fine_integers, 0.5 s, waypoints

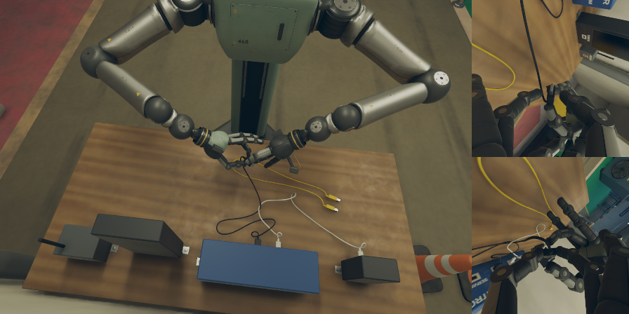R 480 -11 966, 11 85 -51, -68 44 59, 14, tips 0 -17 144, 23 78 145, 0 15 146, -23 79 145. L 487 13 966, 26 -78 -57, 46 -42 78, 26, tips 0 23 144, 23 -98 133, 0 -20 146, -23 -99 133. Base. Camera 876 -22 1724, -47 -2 -88, -10 99 2
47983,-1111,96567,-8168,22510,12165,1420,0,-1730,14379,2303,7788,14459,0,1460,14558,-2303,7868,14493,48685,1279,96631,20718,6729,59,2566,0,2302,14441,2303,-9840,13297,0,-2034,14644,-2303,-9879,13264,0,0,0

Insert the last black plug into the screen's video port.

48014,-2771,96426,-7874,22683,11688,0,0,673,13181,2303,7751,14475,0,-2141,12361,-2303,7900,14481,47412,6233,101089,20773,6801,232,2395,0,2177,14522,2303,-10251,12902,0,-1956,14692,-2303,-10300,12871,12,4,1
